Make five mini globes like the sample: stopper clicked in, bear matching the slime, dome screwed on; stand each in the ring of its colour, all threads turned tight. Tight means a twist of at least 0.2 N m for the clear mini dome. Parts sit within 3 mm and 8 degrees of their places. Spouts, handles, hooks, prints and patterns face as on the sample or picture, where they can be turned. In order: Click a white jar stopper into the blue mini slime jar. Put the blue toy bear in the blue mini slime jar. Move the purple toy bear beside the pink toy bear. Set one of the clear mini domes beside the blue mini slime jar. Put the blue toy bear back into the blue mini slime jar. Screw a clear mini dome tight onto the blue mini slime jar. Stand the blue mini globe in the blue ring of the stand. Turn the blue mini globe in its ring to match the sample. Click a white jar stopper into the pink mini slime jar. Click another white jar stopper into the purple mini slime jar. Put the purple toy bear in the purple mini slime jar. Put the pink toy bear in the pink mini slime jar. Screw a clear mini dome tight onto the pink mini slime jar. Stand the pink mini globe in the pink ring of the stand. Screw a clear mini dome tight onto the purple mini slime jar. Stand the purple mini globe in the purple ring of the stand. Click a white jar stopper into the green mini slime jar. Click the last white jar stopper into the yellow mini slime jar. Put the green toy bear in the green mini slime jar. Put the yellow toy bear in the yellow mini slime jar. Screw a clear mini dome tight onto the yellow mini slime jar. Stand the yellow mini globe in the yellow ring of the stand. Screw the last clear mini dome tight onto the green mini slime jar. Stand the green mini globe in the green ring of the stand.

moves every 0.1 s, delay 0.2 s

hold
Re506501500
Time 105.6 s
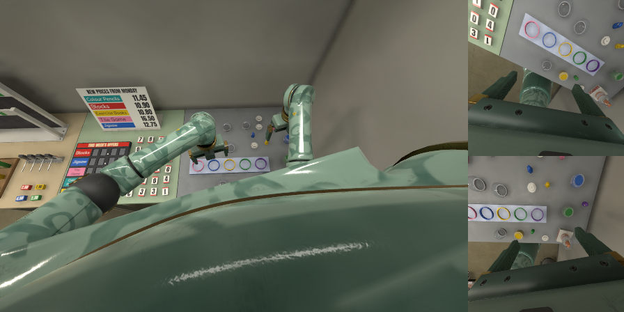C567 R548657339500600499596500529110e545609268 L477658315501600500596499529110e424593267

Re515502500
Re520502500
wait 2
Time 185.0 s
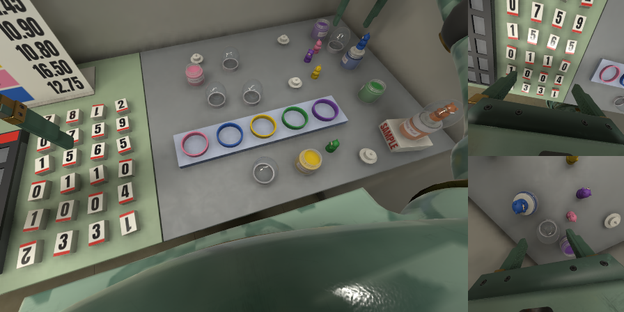C567 R585579389500600499401500515078e591536318 L421560276500600501596499529110e367530233

hold
R501499500500500500500
hold
hold
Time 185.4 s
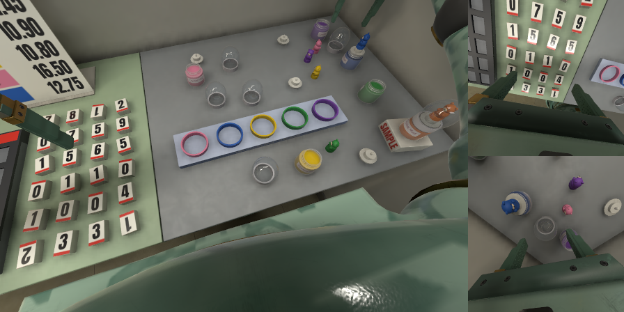C567 R585579391500600500403500525078e587535319 L421560276500600501596499529110e367530233

R500500499
hold
hold
R500513499
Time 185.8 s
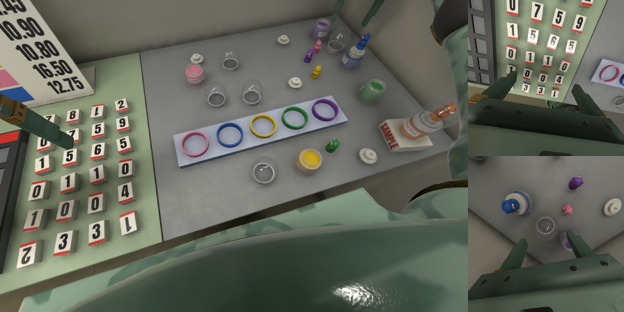C567 R585579391500600500403500525078e586534320 L421560276500600501596499529110e367530233

R500527499
R501532499e504513498
R501527500e503509498
R500519499e501507499
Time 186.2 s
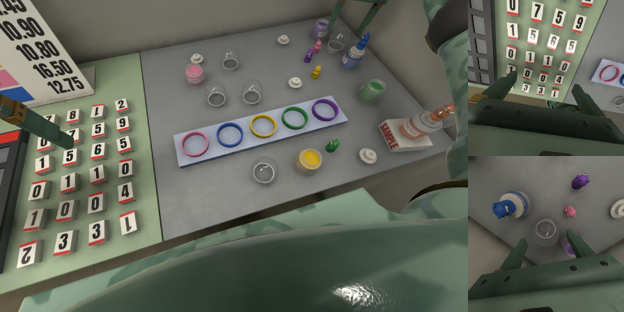C567 R585584391500600499403500525078e587538319 L421560276501600501596499529110e367530233

R500512499e500506499
R500505500e500503500
hold
hold
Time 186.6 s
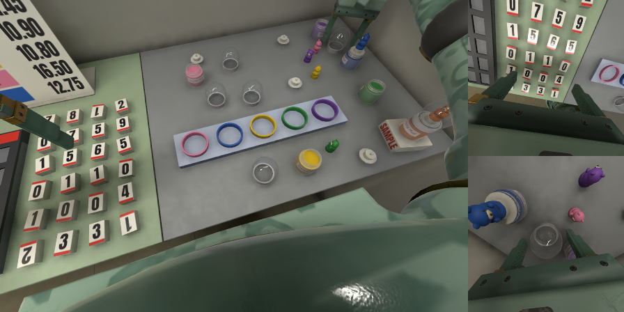C567 R585594391500600499403500525078e587541319 L421560276500600501596499529110e367530233

hold
R500499499500500500460
R500499499500500500460
R500499499500500500460
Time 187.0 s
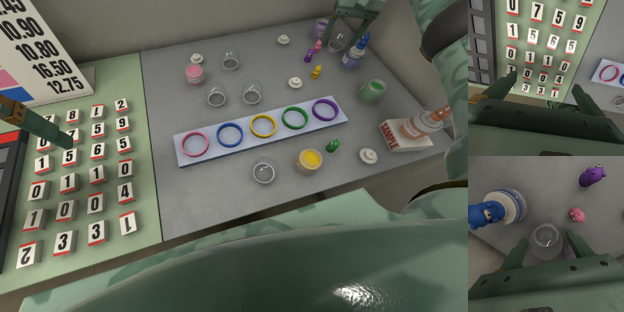C567 R585594391500600500403500525078e588541319 L421560276500600501596499529110e367530233

R500499500500500500490
R500499500500500500490
R500494499500501500490
R500486498500502500500
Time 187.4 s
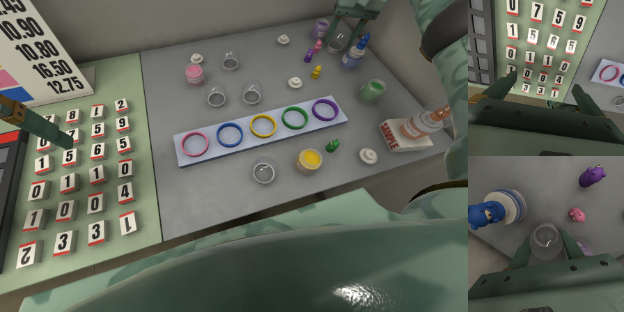C567 R585594391500600499403500525057e588541319 L421560276500600501596499529110e367530233

R501476496500506500500
R501467493500512500500
R501462489500518500500
R502460487500522500500
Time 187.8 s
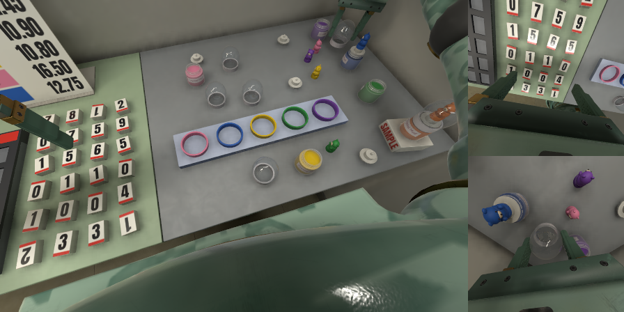C567 R585589390500600500404500528057e589539318 L421560276500600501596499529110e367530233

R502460485500525500500
R502462484499527500500
R502471481499533500500
R503482478499538500500
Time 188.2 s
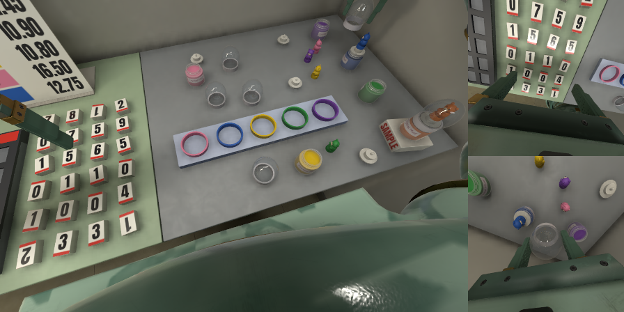C567 R586570385500600500420500560057e596533315 L421560276501600501596499529110e367530233

R503493475500542501500
R503501475500543501500
R502505479499535501500
R501504486499523501500
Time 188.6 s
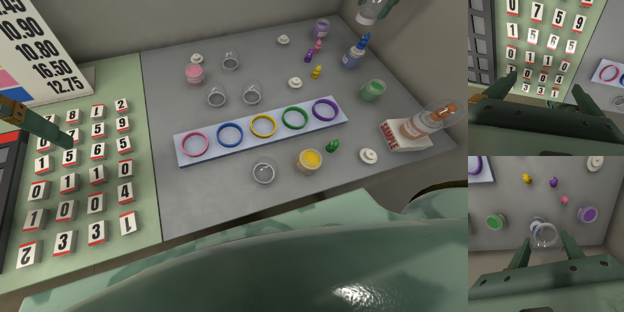C567 R587564376501600501463500593057e605528309 L421560276501600501596499529110e367530233

R500502493499512500500
hold
hold
hold
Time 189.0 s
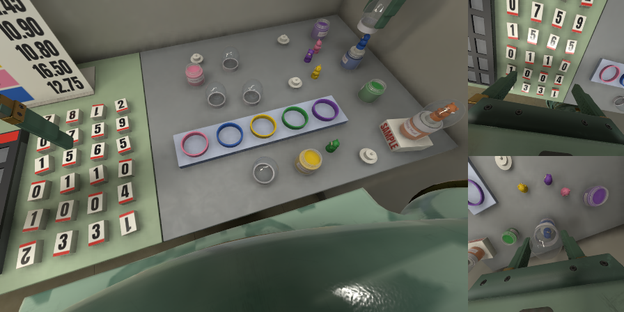C567 R587566371500600500492501600057e610528305 L421560276501600501596499529110e367530233

R509503500500500500509
R516509501
R514518501501500501509
R506525500
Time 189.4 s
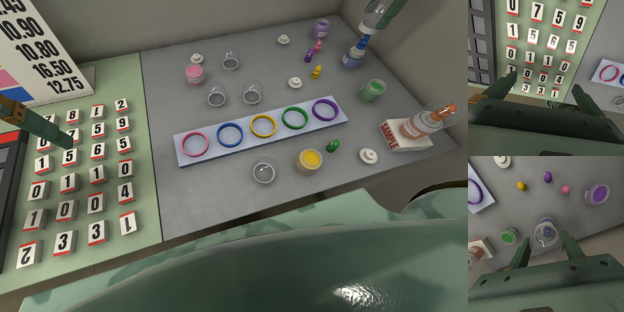C567 R588566371501600499492501600058e611528305 L421560276501600501596499529110e367530233

R500526499500500500509
R499523499
R500517499
R501510499e502500498
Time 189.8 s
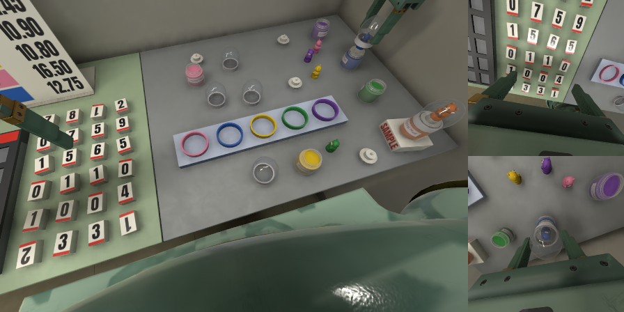C567 R592577371500600499492501600058e612532303 L421560276501600501596499529110e367530233

R500504500
hold
hold
hold
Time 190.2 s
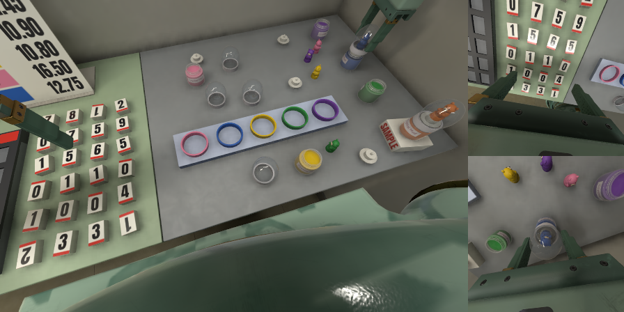C567 R592581371500600500492500600058e613533303 L421560276500600501596499529110e367530233

R500502499
R500504499
R501505499
R501504500
R500503500
